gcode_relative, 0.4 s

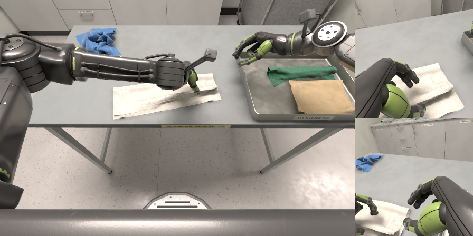R 562 -209 947, -13 72 -68, 98 20 2, 25, tips 15 27 125, 23 67 126, 6 67 125, -10 40 66, -21 39 60. L 512 -65 875, 9 -46 -89, -98 -20 0, 40, tips 15 -20 124, 24 -74 125, 6 -74 125, -10 -40 66, -22 -39 60. Base. Head 0 58. Camera 92 -2 1328, 53 0 -85, 0 -100 0

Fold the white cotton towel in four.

T1 G91 G1 X-0.4 Y-0.1 Z-0.3 A0.7 B0.5 C0.0 S25.2
T2 G91 G1 X2.7 Y-12.4 Z-19.5 A-0.2 B-0.1 C0.1 S39.5
